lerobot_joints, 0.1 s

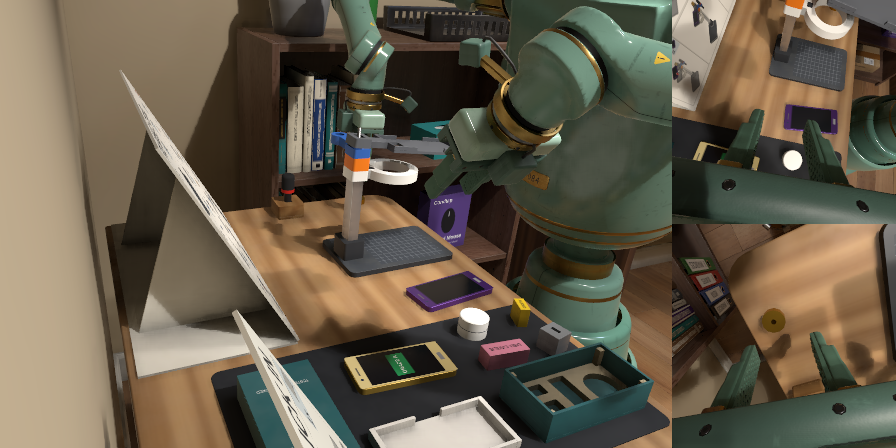R joints 106 58 -128 132 -132 75 -114, 350 -254 77, 4 0 -100, 17 99 1, 52. L joints 72 59 -66 114 125 -76 -22, 442 153 206, 1 -65 -76, -100 0 -2, 40. Torso joints 312. Base. Camera 837 647 432, -40 -81 -42, -90 42 5
{"right_j1.pos": 106.3, "right_j2.pos": 58.3, "right_j3.pos": -128.2, "right_j4.pos": 131.7, "right_j5.pos": -132.0, "right_j6.pos": 75.2, "right_j7.pos": -113.8, "right_grip.pos": 47, "left_j1.pos": 71.6, "left_j2.pos": 59.1, "left_j3.pos": -65.9, "left_j4.pos": 114.5, "left_j5.pos": 125.1, "left_j6.pos": -76.2, "left_j7.pos": -21.6, "left_grip.pos": 36, "t1.pos": 311.8, "forward.pos": 0.0, "left.pos": 0.0, "turn_left.pos": 0.0}

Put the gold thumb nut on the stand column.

{"right_j1.pos": 102.3, "right_j2.pos": 59.9, "right_j3.pos": -126.4, "right_j4.pos": 130.4, "right_j5.pos": -132.6, "right_j6.pos": 75.7, "right_j7.pos": -124.5, "right_grip.pos": 47, "left_j1.pos": 71.5, "left_j2.pos": 59.1, "left_j3.pos": -65.9, "left_j4.pos": 114.5, "left_j5.pos": 125.0, "left_j6.pos": -76.1, "left_j7.pos": -21.7, "left_grip.pos": 36, "t1.pos": 312.2, "forward.pos": 0.0, "left.pos": -0.1, "turn_left.pos": 0.0}
